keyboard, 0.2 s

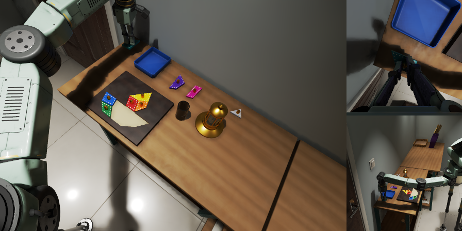R -130 530 642, 0 100 0, -20 0 -98, 10. Base. Camera 603, 9 88 47, 99 -10 0

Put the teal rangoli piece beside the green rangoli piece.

> r2 x4
